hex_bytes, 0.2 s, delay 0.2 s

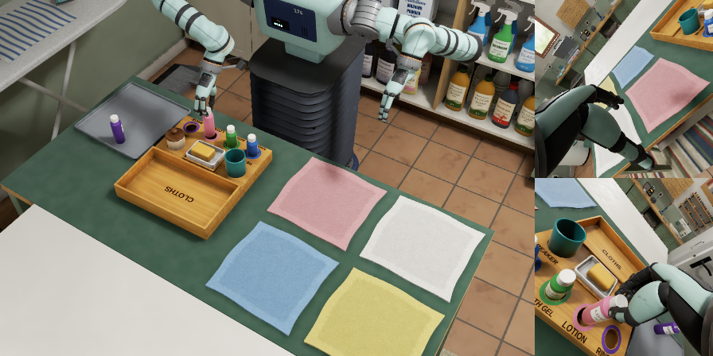R -195 1188 1343, 0 100 0, -52 0 -86, 15, tips 13 25 104, 18 52 105, 3 52 105. L 314 1097 1245, 0 100 0, 53 0 85, 81, tips 13 10 103, 18 -89 104, 3 -89 105. Base. Camera 1333, -1 74 67, 100 2 0

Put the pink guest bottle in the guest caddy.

8197FA82B800800800FE4800800800800800800800800800800800800800800800000800800800800800800800800800800800800
